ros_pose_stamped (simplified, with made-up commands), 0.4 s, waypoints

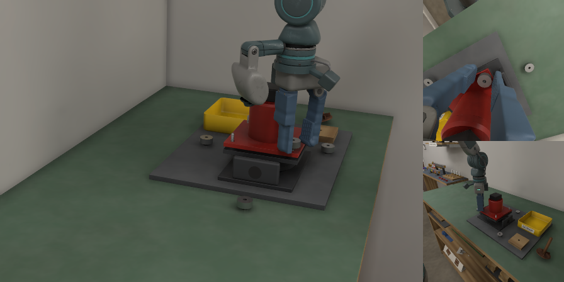R 515 157 90, 0 0 -100, 45 89 0, 34. Camera 40 1086 488, 53 -77 -36, -82 -58 4
pose: {position: {x: 0.5151, y: 0.1572, z: 0.0901}, orientation: {x: 0.230, y: 0.973, z: 0.000, w: 0.002}}
gripper: {position: 0.0338}

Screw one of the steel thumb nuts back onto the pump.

pose: {position: {x: 0.5035, y: 0.1532, z: 0.0896}, orientation: {x: -0.178, y: 0.984, z: 0.001, w: 0.002}}
gripper: {position: 0.0000}
